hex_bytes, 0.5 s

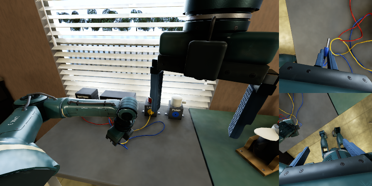R 84 123 155, 0 100 0, 87 0 -50, 110. L -97 419 348, -29 94 18, 52 0 86, 13. Base. Camera 492, 0 47 88, 100 0 0

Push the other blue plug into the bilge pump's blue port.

8008008008008008000004AEBE46FA6777F8C32FEF800800800
